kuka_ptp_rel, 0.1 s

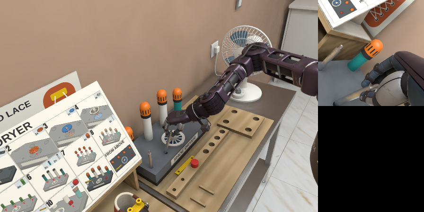R joints 85 53 -106 118 20 -57 82, 544 -147 180, 30 -1 -95, 94 17 30, 4, tips 13 31 104, 20 48 105, 6 47 105, -9 35 47, -18 35 43. Torso joints 715. Base. Camera 322 514 794, 30 -77 -57, -95 -31 -8

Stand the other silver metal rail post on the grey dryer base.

PTP_REL {A1 -0.14, A2 0.18, A3 0.02, A4 0.30, A5 -0.20, A6 -0.13, A7 0.08}
GRIP(0.0)
